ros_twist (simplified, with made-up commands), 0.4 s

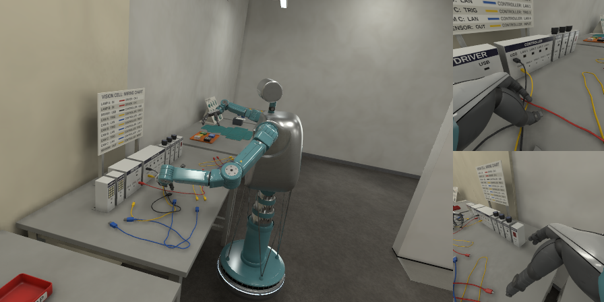R 517 -401 232, -23 63 -74, 94 35 0, 96, tips 15 -12 123, 21 106 124, 4 106 125. L 497 390 51, -21 -56 -80, -94 35 0, 15, tips 15 -26 125, 15 -68 125, 7 -43 74. Base. Camera 22 1563 694, 16 -94 -31, -97 -22 14

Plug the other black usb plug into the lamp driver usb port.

right_twist: {linear: {x: 0.000, y: 0.000, z: 0.000}, angular: {x: 0.00, y: 0.00, z: 0.00}}
right_gripper: {position: 0.096}
right_thumb: {thumb_x: 0.000, thumb_y: 0.000, thumb_z: 0.000}
right_index: {index_x: 0.000, index_y: 0.000, index_z: 0.000}
right_middle: {middle_x: 0.000, middle_y: 0.000, middle_z: 0.000}
left_twist: {linear: {x: 0.000, y: 0.000, z: -0.074}, angular: {x: 0.00, y: 0.00, z: 0.00}}
left_gripper: {position: 0.015}
left_thumb: {thumb_x: 0.000, thumb_y: 0.000, thumb_z: 0.000}
left_index: {index_x: 0.000, index_y: 0.000, index_z: 0.000}
left_middle: {middle_x: 0.000, middle_y: 0.000, middle_z: 0.000}
cmd_vel: {linear: {x: 0.000, y: 0.000}, angular: {z: 0.000}}
